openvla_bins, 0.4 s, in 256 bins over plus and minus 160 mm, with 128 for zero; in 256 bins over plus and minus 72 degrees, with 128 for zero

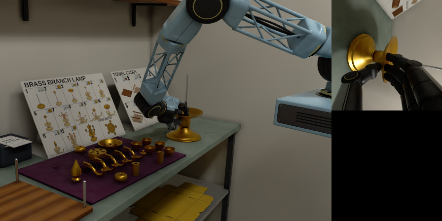R 59 17 1526, 44 16 88, 19 -98 8, 1, tips 0 -25 175, 30 2 176, 0 -1 174, -30 2 176. Camera 476, 5 -97 -23

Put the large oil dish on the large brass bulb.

128 125 127 128 128 128 3 128 120 130 128 135 131 128 130 129 128 135 131
